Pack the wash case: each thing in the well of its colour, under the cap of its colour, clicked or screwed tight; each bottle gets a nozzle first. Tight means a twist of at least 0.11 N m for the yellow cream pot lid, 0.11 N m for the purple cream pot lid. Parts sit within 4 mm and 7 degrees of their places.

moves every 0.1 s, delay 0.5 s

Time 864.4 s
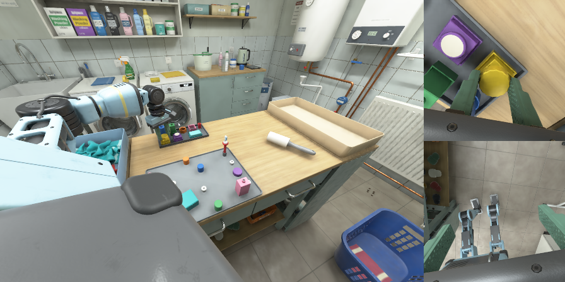C538 R581533243500600500569500427110e609515182 L439606399503600500434502425038e394545336 E547538

L500502501500539500500
L500502501500538500500
L500503501501526500500
L500503501501511500500
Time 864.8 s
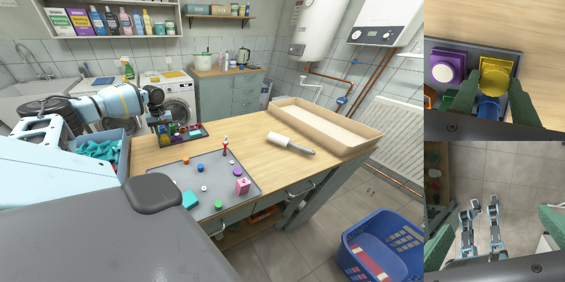C538 R581533243500600500569500427110e610515182 L439606399503600499403502474038e395545336 E547538

hold
hold
L500501501500500500500
hold
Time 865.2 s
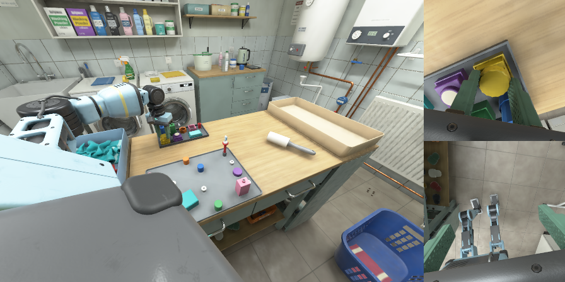C538 R581533243500600500569500427110e610515182 L439606399502600499405503531038e394545336 E547538

hold
hold
L500500500
hold
hold
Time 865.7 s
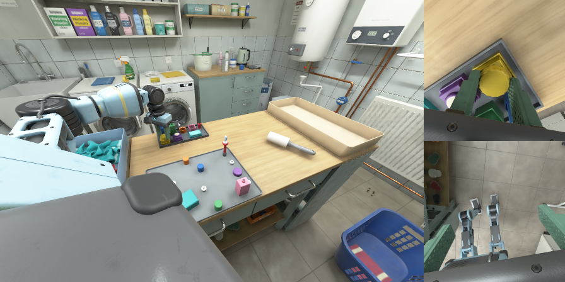C538 R581533243500600500569500427110e609515182 L438606399502600500409502540038e394545335 E547538

hold
L500500500500500500510
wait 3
L500500500500499500500
L500500501500493500500
L500500501500485500500
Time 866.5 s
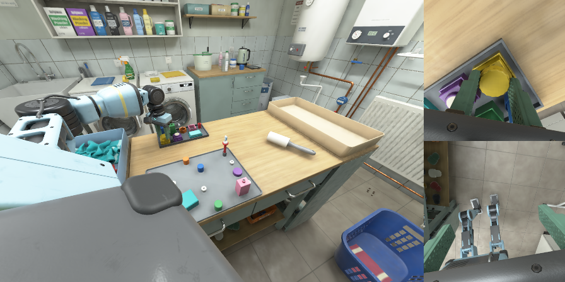C538 R581533243500600500569500427110e610515182 L439606399502600500409502540040e394545335 E547538

L500500500500471500500
L500500500500457501500
L500500500499451501500
L500501500499450500500
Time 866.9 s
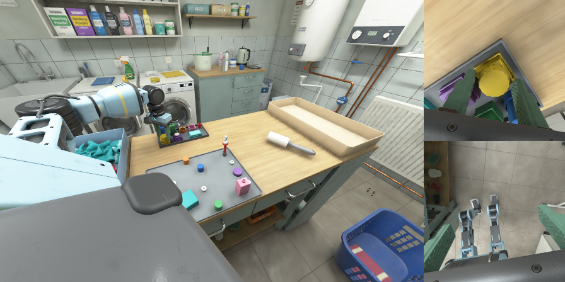C538 R581533243500600500569500427110e610515182 L439606399502600500408502539048e394545335 E547538

L500501500500449500500
L500500500500449500500
L500499500500449500500
L500500500500449500500
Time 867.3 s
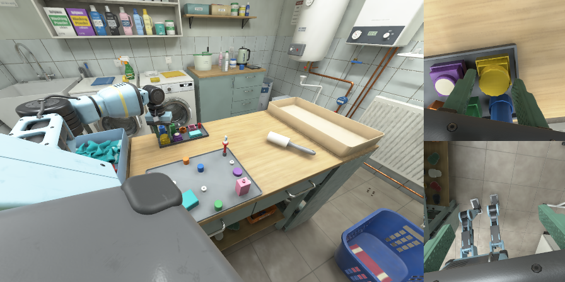C538 R581533243500600500569500427110e610515182 L439606399502600500401502489048e394545335 E547538

L500500500500449500500
L500500500499450500500
L500500500499449500500
L501500500500449500500
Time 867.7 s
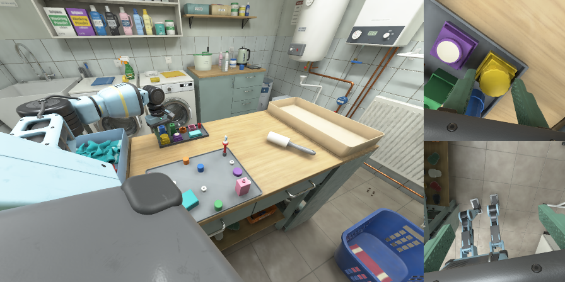C538 R581533243500600500569500427110e610515182 L439606399503600499437501423048e394545335 E547538

L501500500500450500500
L500500500500449500500
L500500500499449500500
L500500500499452500500
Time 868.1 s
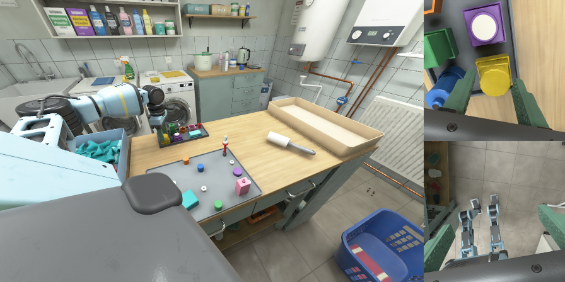C538 R581533243500600500569500427110e610515182 L438606399503600499509499400048e394545335 E547538

L500500500500469500500
L500500500500488500500
hold
hold
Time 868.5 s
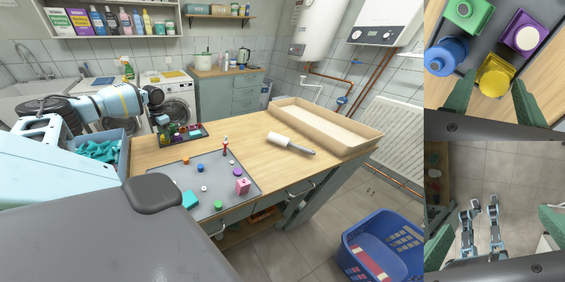C538 R581533243500600500569500427110e610515182 L439606399503600500576498435048e394545335 E547538

L500500500500501500460
L500500500500500500460
L500500500500500500460
L500500500500500500490
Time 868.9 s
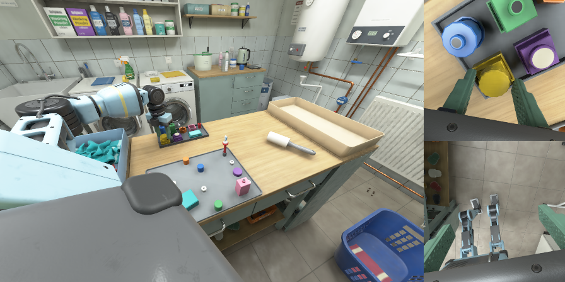C538 R581533243500600500569500427110e610515182 L439606399503600500595497468048e394545335 E547538

L500501500500500500490
L500502500500500500490
L500503500
hold
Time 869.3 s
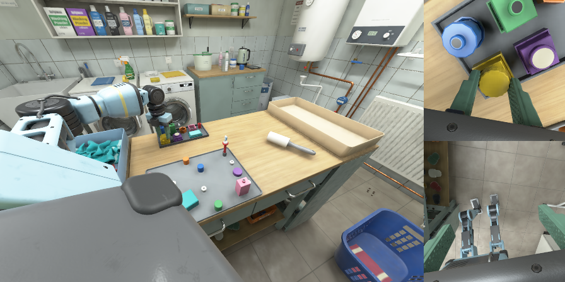C538 R581533243500600500569500427110e610515182 L439606399503600500595497468038e394545335 E547538

L500503500500502500500
L500503500500516500500
L500503500500531500500
L500502500500539500500
L500502500501540500500
L500503500501541500500
L500503500501541500500
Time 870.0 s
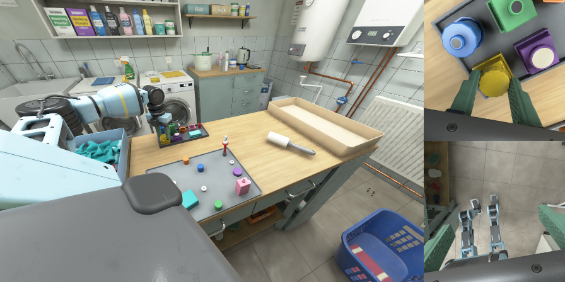C538 R581533243500600500569500427110e610515182 L439606399503600500594497467037e394545335 E547538

L500503501500540500500
L500503501500541500500
L500502501501541500500
L499502500501540500500
